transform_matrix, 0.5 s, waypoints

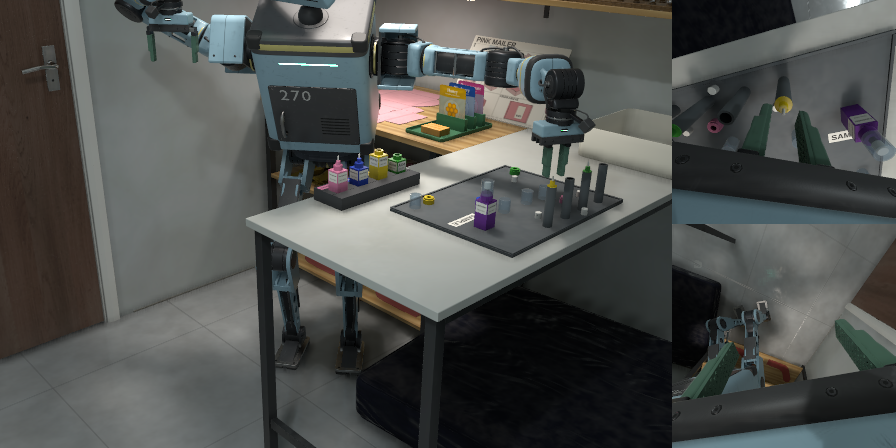R 268 -360 338, 0 0 -100, 0 -100 0, 110. L 520 661 150, 0 0 -100, 41 -91 0, 28. Base. Camera 2261 421 736, -91 -15 -40, -16 99 0
right matrix: 1.000 -0.001 0.002 0.268 -0.001 -1.000 0.001 -0.360 0.002 -0.001 -1.000 0.338; gripper: 0.110
left matrix: 0.911 0.413 0.000 0.520 0.413 -0.911 0.001 0.661 0.000 -0.001 -1.000 0.150; gripper: 0.028
base: 0.000 0.000 0.000

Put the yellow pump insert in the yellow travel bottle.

left matrix: 0.910 0.414 0.001 0.521 0.414 -0.910 0.001 0.660 0.001 0.000 -1.000 0.127
